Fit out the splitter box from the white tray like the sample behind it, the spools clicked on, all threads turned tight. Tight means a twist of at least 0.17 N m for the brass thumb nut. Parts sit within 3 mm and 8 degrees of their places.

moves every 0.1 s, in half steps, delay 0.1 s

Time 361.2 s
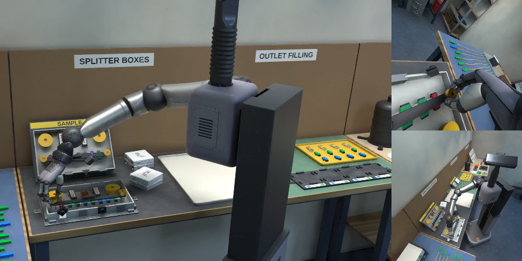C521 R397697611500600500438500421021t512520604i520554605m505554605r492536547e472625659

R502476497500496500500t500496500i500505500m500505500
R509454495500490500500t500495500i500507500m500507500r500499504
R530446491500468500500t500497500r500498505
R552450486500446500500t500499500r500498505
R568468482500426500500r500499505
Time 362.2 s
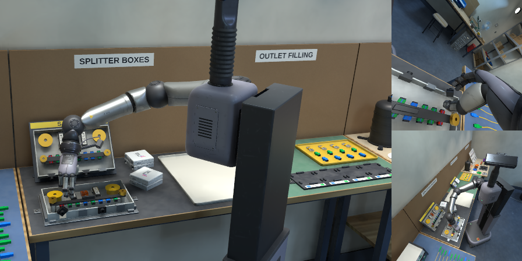C521 R416688607499600500513500401033t512516604i520562605m505562605r492533555e473624662

R565500498500410500500
R562498503501412498500
R558498508501412498500
R555498511501412498500
R553500514500410500500
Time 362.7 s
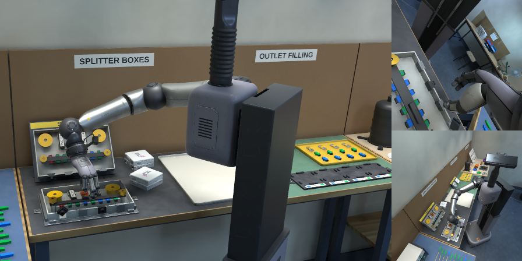C521 R429688608500600500571500429033t512517604i520562605m505562605r492533556e471624658

R552500518500410500500
R549498521501410498500
R546498526501412498500
R543498529501412498500
R541500532500412500500
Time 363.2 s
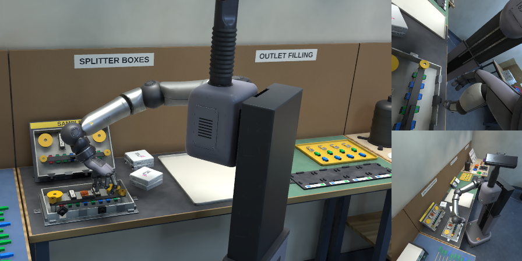C521 R439688613500600500599500488033t512517604i520562605m505562605r492533556e470621656

R538498536500412500500
R534498540500412500500
R533498545501412498500e502458514
R531500548501412498500e505454519
R529500554501412498500e508456525
